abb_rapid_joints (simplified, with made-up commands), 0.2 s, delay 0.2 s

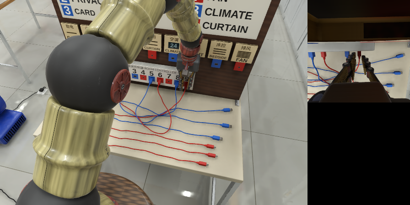R joints 16 40 26 72 2 35 -15, 715 -190 111, 11 -1 -99, -5 -100 0, 20. Torso joints 313. Camera -42 -175 820, 66 12 -74, 17 -99 -1
MoveAbsJ [16.1,39.9,25.8,72.2,2.3,35.3,-15.2], v10, fine, tool0;
g_MoveTo 20.1;
Set_torso [313.0];

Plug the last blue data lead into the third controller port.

MoveAbsJ [14.0,31.3,28.8,81.0,5.0,32.8,-25.7], v300, fine, tool0;
